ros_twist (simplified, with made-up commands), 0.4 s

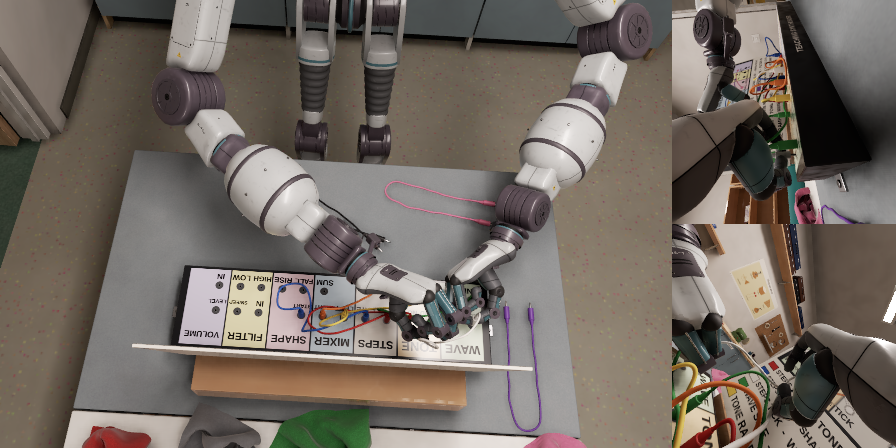R 801 178 185, 73 45 -51, 12 65 75, 12, tips 24 35 133, 26 81 135, 9 54 93. L 737 276 84, 89 14 -44, -25 95 -20, 0, tips 22 -43 133, 27 -68 135, 8 -57 78. Base. Camera 1063 -10 1194, -43 0 -90, -5 100 3

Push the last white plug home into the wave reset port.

right_twist: {linear: {x: 0.000, y: 0.000, z: 0.000}, angular: {x: 0.00, y: 0.00, z: 0.00}}
right_gripper: {position: 0.012}
right_thumb: {thumb_x: 0.000, thumb_y: 0.000, thumb_z: 0.000}
right_index: {index_x: 0.000, index_y: 0.000, index_z: 0.000}
right_middle: {middle_x: 0.000, middle_y: 0.000, middle_z: 0.000}
left_twist: {linear: {x: 0.004, y: -0.002, z: -0.002}, angular: {x: 0.08, y: 0.22, z: 0.00}}
left_gripper: {position: 0.001}
left_thumb: {thumb_x: 0.000, thumb_y: 0.000, thumb_z: 0.000}
left_index: {index_x: 0.000, index_y: 0.000, index_z: 0.000}
left_middle: {middle_x: 0.000, middle_y: 0.000, middle_z: 0.000}
cmd_vel: {linear: {x: 0.000, y: 0.000}, angular: {z: 0.000}}
